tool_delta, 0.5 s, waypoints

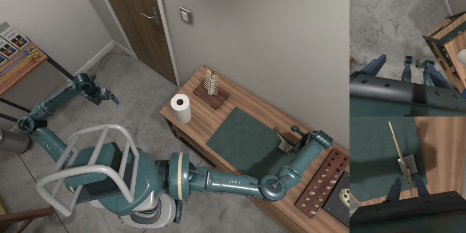R 486 949 166, 0 100 2, 72 -1 70, 36. L -489 780 414, 0 100 0, 100 0 -4, 110. Base. Camera 1032, -13 92 37, 99 14 0

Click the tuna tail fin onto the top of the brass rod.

R500499538500500500500
